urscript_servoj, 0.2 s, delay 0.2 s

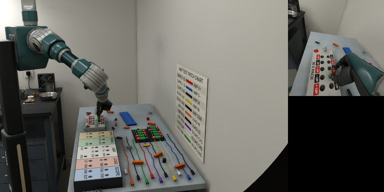R joints 30 62 -73 116 43 -27 36, 378 -97 83, -15 29 -95, 85 52 3, 5, tips 16 32 124, 16 61 125, 7 44 65, -10 42 58, -22 41 53. Torso joints 894. Base. Camera -447 -1554 627, 61 75 -26, 78 -63 -1
servoj([0.5169, 1.0885, -1.2694, 2.0296, 0.7533, -0.4786, 0.6269])
rq_move(242)
set_thumb([0.016, 0.032, 0.124])
set_index([0.016, 0.061, 0.125])
set_middle([0.007, 0.044, 0.065])
set_ring([-0.010, 0.042, 0.058])
set_little([-0.022, 0.041, 0.053])
set_torso([0.894])
set_base([0.000, 0.000, 0.0000])

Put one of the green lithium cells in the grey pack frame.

servoj([0.5024, 1.0748, -1.2727, 2.0039, 0.7411, -0.4604, 0.6222])
rq_move(255)
set_thumb([0.016, 0.040, 0.123])
set_index([0.017, 0.054, 0.124])
set_middle([0.006, 0.044, 0.066])
set_ring([-0.011, 0.041, 0.059])
set_little([-0.021, 0.041, 0.054])
